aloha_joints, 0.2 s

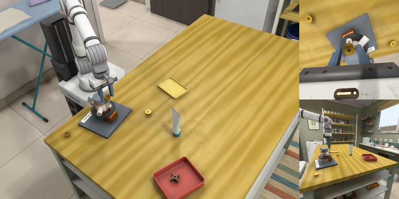R joints 26 6 98 0 75 166, 464 -199 170, 1 -1 -100, -22 -98 1, 37. Torso joints 459. Camera 1236 -738 1025, -49 52 -70, 77 63 -7
[0.457, 0.108, 1.716, -0.003, 1.308, 2.906, 0.34, 0.459]

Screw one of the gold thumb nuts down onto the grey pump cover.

[0.458, 0.108, 1.712, 0.000, 1.312, 2.592, 0.34, 0.459]
